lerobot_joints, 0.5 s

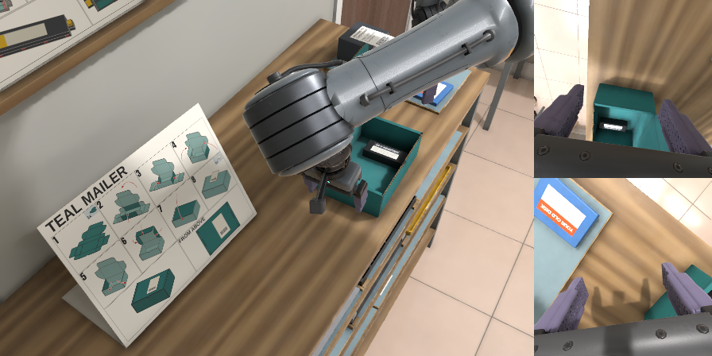R joints 46 51 -91 107 -68 -39 95, 301 -270 975, -1 -11 -99, -71 70 -7, 93. L joints 74 64 -126 120 -32 -15 44, 282 229 1032, 1 -34 -94, 100 4 0, 94. Torso joints 699. Base. Camera -25 941 1872, 38 -58 -72, -84 -55 -1
{"right_j1.pos": 46.2, "right_j2.pos": 50.6, "right_j3.pos": -90.8, "right_j4.pos": 106.7, "right_j5.pos": -67.6, "right_j6.pos": -39.0, "right_j7.pos": 95.4, "right_grip.pos": 99, "left_j1.pos": 74.3, "left_j2.pos": 63.6, "left_j3.pos": -125.7, "left_j4.pos": 120.5, "left_j5.pos": -31.8, "left_j6.pos": -15.5, "left_j7.pos": 44.0, "left_grip.pos": 100, "t1.pos": 699.2, "forward.pos": 0.0, "left.pos": 0.0, "turn_left.pos": 0.0}

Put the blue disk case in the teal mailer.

{"right_j1.pos": 47.6, "right_j2.pos": 56.8, "right_j3.pos": -94.0, "right_j4.pos": 103.5, "right_j5.pos": -64.0, "right_j6.pos": -37.6, "right_j7.pos": 67.2, "right_grip.pos": 99, "left_j1.pos": 74.3, "left_j2.pos": 63.6, "left_j3.pos": -125.7, "left_j4.pos": 120.5, "left_j5.pos": -31.8, "left_j6.pos": -15.5, "left_j7.pos": 44.0, "left_grip.pos": 100, "t1.pos": 699.2, "forward.pos": -0.1, "left.pos": 0.0, "turn_left.pos": 0.0}
